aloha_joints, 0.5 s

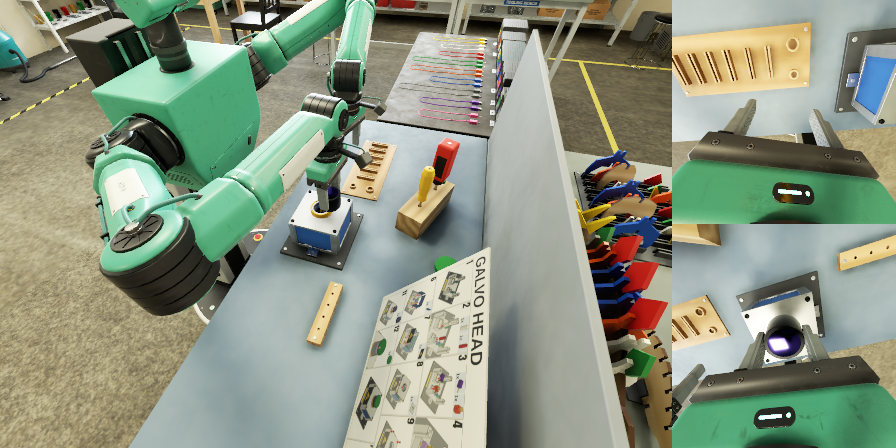R joints 106 35 -93 119 -76 89 -91, 466 -99 161, 1 0 -100, -10 -100 0, 53. L joints 120 39 -113 127 -72 74 65, 433 138 132, 0 0 -100, -26 -96 1, 80. Torso joints 568. Base. Camera 669 -586 666, -24 61 -75, 94 33 -3
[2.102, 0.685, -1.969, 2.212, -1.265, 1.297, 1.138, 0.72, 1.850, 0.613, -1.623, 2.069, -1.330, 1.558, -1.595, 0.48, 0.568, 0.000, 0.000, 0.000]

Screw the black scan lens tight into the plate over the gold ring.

[2.103, 0.685, -1.968, 2.212, -1.263, 1.298, 1.138, 0.72, 1.856, 0.604, -1.626, 2.146, -1.325, 1.536, -1.612, 0.39, 0.567, 0.000, 0.000, 0.000]
